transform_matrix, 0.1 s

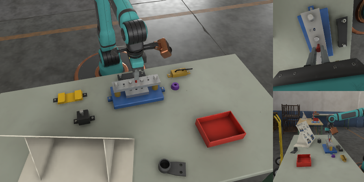R 637 -16 132, 0 0 -100, -99 17 0, 15. Base. Camera 1306 -265 810, -63 23 -74, 37 93 -3
matrix: -0.166 -0.986 0.000 0.637 -0.986 0.166 0.000 -0.016 0.000 0.000 -1.000 0.132; gripper: 0.015
base: 0.000 0.000 0.000

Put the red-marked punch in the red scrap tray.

matrix: -0.166 -0.986 0.001 0.639 -0.986 0.166 0.013 -0.014 -0.013 0.001 -1.000 0.166; gripper: 0.009
